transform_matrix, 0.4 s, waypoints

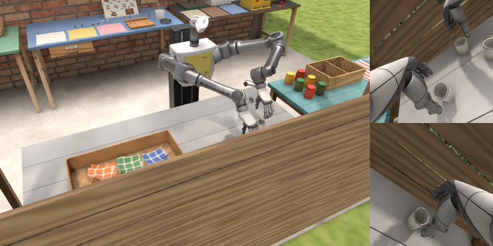R 831 -32 142, 12 0 -99, 99 0 12, 87, tips 10 -1 134, 25 102 135, 7 102 135, -12 103 132. L 673 159 144, 0 0 -100, -100 0 0, 87, tips 10 1 134, 25 -102 136, 6 -103 136, -12 -103 131. Base. Camera 1764 -865 1188, -71 33 -62, 42 91 0
right matrix: -0.002 0.993 0.119 0.831 1.000 0.002 -0.003 -0.032 -0.003 0.119 -0.993 0.142; gripper: 0.087; thumb: 0.010 -0.001 0.134; index: 0.025 0.102 0.135; middle: 0.007 0.102 0.135; ring: -0.012 0.103 0.132
left matrix: 0.003 -1.000 -0.001 0.673 -1.000 -0.003 0.002 0.159 -0.002 0.001 -1.000 0.144; gripper: 0.087; thumb: 0.010 0.001 0.134; index: 0.025 -0.102 0.136; middle: 0.006 -0.103 0.136; ring: -0.012 -0.103 0.131
base: 0.000 0.000 0.000

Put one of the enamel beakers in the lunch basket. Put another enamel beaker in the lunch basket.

right matrix: -0.002 0.992 0.124 0.839 1.000 0.001 0.008 -0.032 0.007 0.124 -0.992 0.078; middle: 0.007 0.103 0.135; ring: -0.011 0.103 0.132
left matrix: 0.011 -1.000 0.006 0.683 -1.000 -0.011 -0.003 0.155 0.003 -0.006 -1.000 0.078; ring: -0.011 -0.104 0.131
